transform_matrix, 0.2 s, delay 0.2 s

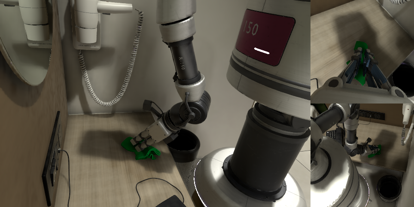R 354 -156 446, 42 -45 -79, -74 -67 -1, 10. Camera 502 395 907, -28 -84 -47, -96 26 11
matrix: 0.527 -0.741 0.417 0.354 -0.586 -0.672 -0.452 -0.156 0.615 -0.006 -0.788 0.446; gripper: 0.010

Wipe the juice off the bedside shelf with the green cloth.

matrix: 0.530 -0.741 0.412 0.351 -0.587 -0.671 -0.452 -0.162 0.611 -0.002 -0.791 0.454; gripper: 0.005
